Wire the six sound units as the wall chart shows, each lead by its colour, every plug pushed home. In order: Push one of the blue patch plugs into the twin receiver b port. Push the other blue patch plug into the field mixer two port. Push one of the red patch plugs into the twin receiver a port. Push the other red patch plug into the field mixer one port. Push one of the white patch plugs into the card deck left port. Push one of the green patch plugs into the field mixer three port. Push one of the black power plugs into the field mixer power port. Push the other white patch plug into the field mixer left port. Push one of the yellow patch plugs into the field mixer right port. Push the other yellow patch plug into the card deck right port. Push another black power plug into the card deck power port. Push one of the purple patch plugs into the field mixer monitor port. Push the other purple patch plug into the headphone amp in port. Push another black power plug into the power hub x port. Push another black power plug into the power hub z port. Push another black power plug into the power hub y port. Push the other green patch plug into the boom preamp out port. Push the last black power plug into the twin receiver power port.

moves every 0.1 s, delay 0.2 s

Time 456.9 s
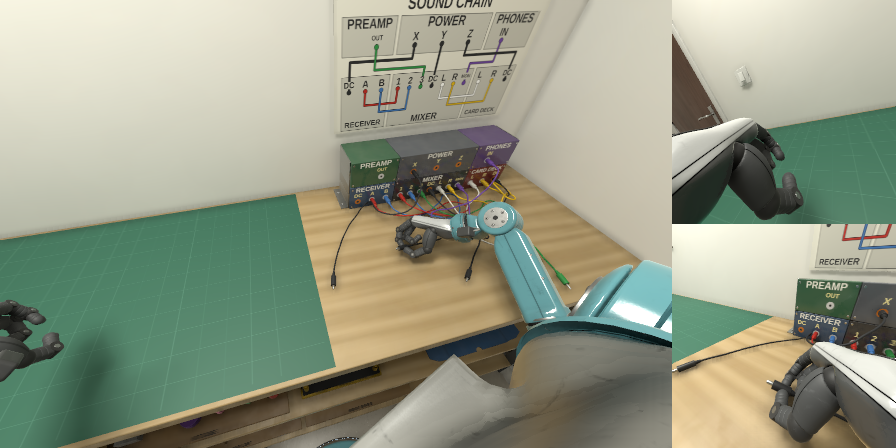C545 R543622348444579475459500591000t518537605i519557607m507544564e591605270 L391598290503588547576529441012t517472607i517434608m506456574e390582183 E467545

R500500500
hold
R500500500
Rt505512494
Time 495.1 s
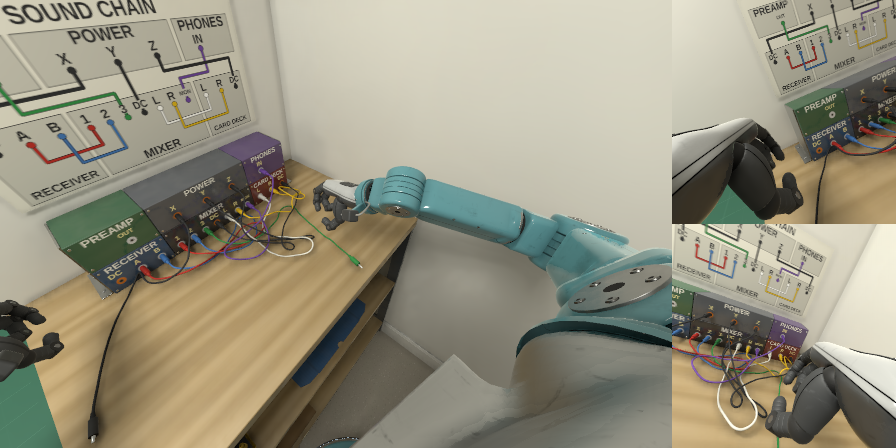C545 R494600354454589500453476585011t517529606i517566608m506544574e597574312 L391598290503588547576529441012t517472607i517434608m506456574e390582183 E467545

R507505500495472499500
R506506499496471499500
R506506498496471498500
R506506498496471497500
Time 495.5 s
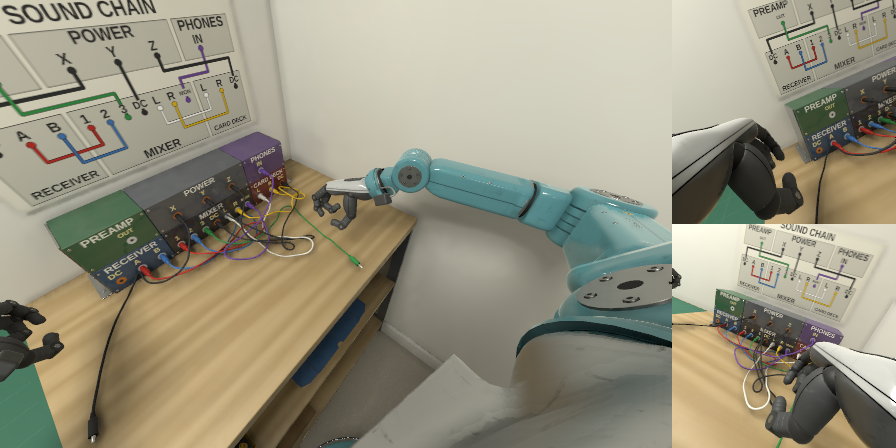C545 R497602353461589476422482560011t517529606i517566608m506544574e598566315 L391598290503588547576529441012t517472607i517434608m506456574e390582183 E467545

R506507497496471497500
R506508497497470497500
R507508497498471496500
R507508497498471495500
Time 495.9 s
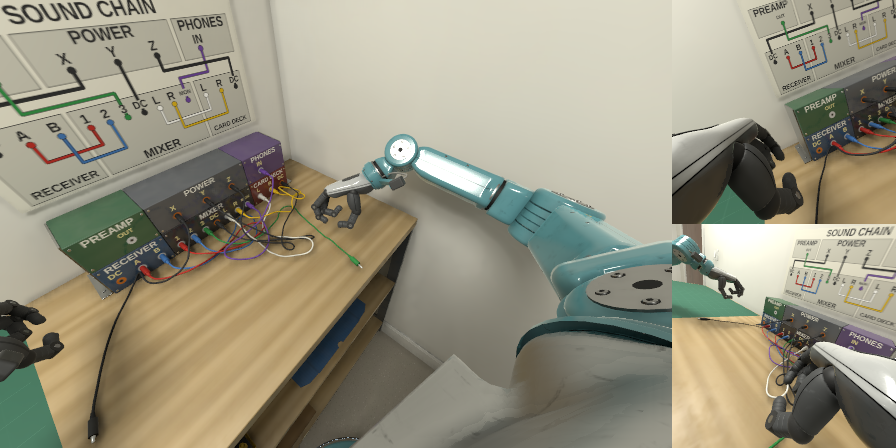C545 R500604351475588459405487528011t517529606i517566608m506544574e587571320 L391598290503588547576529441012t517472607i517434608m506456574e390582183 E467545

R507510497499471495500
R506511498499471495500
R506512498500471494500
R507512497500472494500
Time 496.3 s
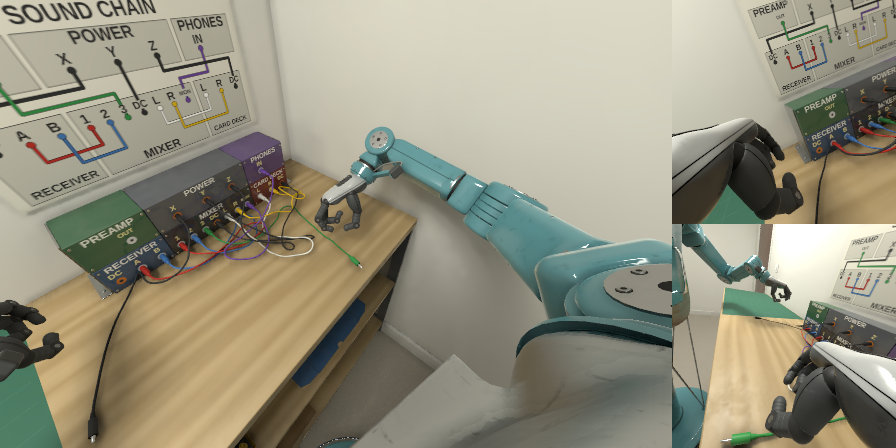C545 R505608349503587450402492480011t517529606i517566608m506544574e571572327 L391598290503588547576529441012t517472607i517434608m506456574e390582183 E467545

R506512497501476495500
R505511498501482496500
R504512499501490498500e488495502
R503513499500496499500e497497501
